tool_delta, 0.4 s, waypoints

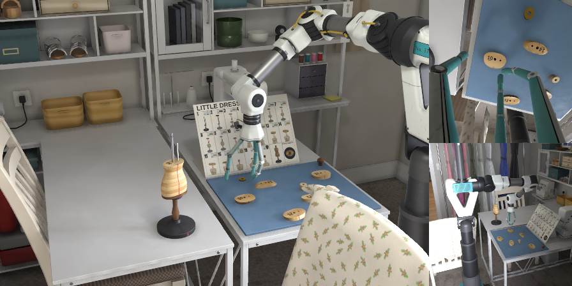R 121 828 1650, 0 100 -1, 99 0 13, 58, tips 0 -89 200, 7 4 200, -7 4 199. Base. Camera 1698, -1 39 92, 100 1 0

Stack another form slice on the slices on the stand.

R511520559500500465499i500500500m500500500
